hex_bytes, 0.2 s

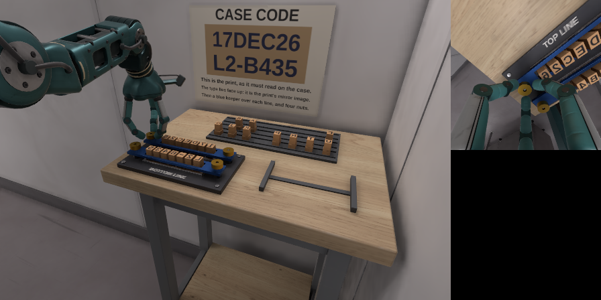R -194 300 623, 0 100 -6, -4 -6 -100, 29, tips 0 -23 152, 19 11 152, -20 12 153. Base. Camera 354, -1 50 87, 100 1 0

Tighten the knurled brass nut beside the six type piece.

7F98008037FF81C410CE2800800800800800800800800800800800800
